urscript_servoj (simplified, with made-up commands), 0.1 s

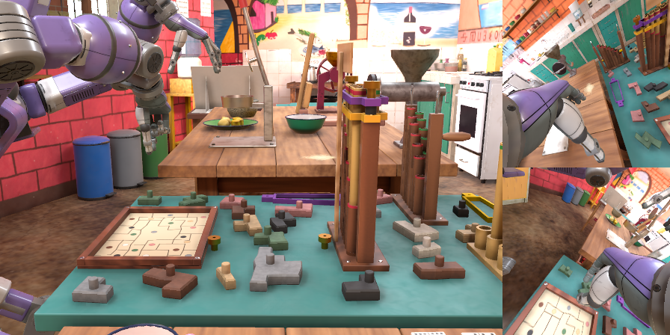R joints -2 128 53 116 135 -49 -29, 459 -108 929, 0 -1 -100, 27 96 -1, 14, tips 15 26 124, 16 66 125, 6 44 74, -10 40 65. L joints 142 16 -52 82 61 -115 52, 580 49 1094, 0 0 -100, -100 0 0, 96, tips 15 12 123, 21 -106 124, 4 -106 125, -13 -107 122. Torso joints 230. Base. Camera 434 -1221 1128, 22 95 -22, 97 -23 -1
right: servoj([-0.0341, 2.2353, 0.9193, 2.0306, 2.3519, -0.8593, -0.5083])
right: rq_move(218)
right: set_thumb([0.015, 0.026, 0.124])
right: set_index([0.016, 0.066, 0.125])
right: set_middle([0.006, 0.044, 0.074])
right: set_ring([-0.010, 0.040, 0.065])
left: servoj([2.4825, 0.2854, -0.9106, 1.4359, 1.0723, -2.0091, 0.9074])
left: rq_move(0)
left: set_thumb([0.015, 0.012, 0.123])
left: set_index([0.021, -0.106, 0.124])
left: set_middle([0.004, -0.106, 0.125])
left: set_ring([-0.013, -0.107, 0.122])
set_torso([0.230])
set_base([0.000, 0.000, 0.0000])

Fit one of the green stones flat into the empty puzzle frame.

right: servoj([-0.2279, 2.3622, 1.0137, 1.9852, 2.3997, -0.8154, -0.7131])
right: set_index([0.015, 0.067, 0.125])
